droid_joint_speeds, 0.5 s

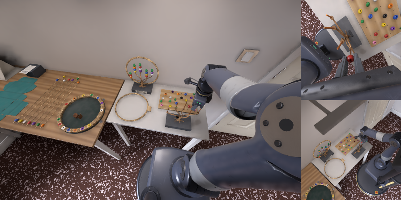R joints 0 8 108 0 65 104, 368 -2 224, -1 0 -100, 97 -25 -1, 19. Torso joints 498. Base. Camera 12 168 714, 58 12 -81, 20 -98 0

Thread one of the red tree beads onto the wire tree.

[0.00, 0.16, 0.14, 0.00, -0.30, 0.00, 0.92, 0.000, 0.000, 0.000, 0.000]
